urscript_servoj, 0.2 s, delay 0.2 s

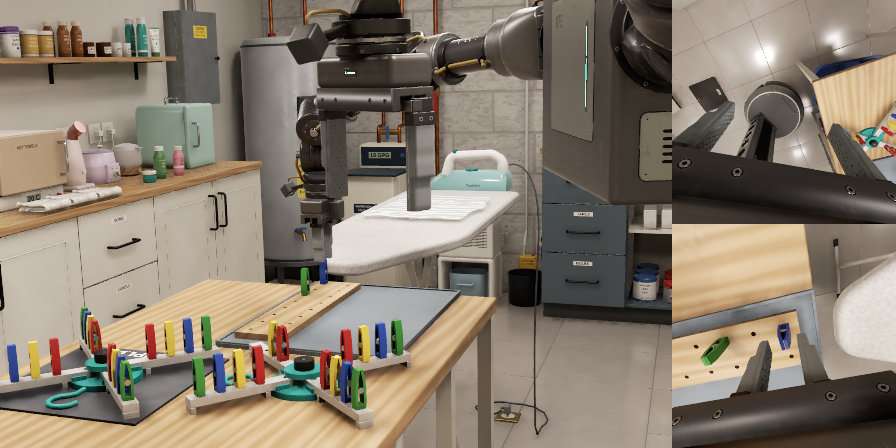R joints 87 58 -127 46 -58 25 -74, 475 -698 83, 0 0 -100, -35 -94 0, 31. L joints 137 48 -120 136 -73 25 -150, 384 311 355, 0 0 -100, 60 -80 0, 110. Torso joints 838. Base. Camera 400 1124 469, 2 -98 -17, -100 -2 -3
servoj([1.5099, 1.0195, -2.2176, 0.8069, -1.0057, 0.4321, -1.2838]) # right
rq_move(184) # right
servoj([2.3836, 0.8353, -2.0963, 2.3714, -1.2706, 0.4419, -2.6094]) # left
rq_move(0) # left
set_torso([0.838])
set_base([0.000, 0.000, 0.0000])

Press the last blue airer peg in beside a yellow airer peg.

servoj([1.4223, 0.9853, -2.2066, 0.7426, -0.9428, 0.4641, -1.2709]) # right
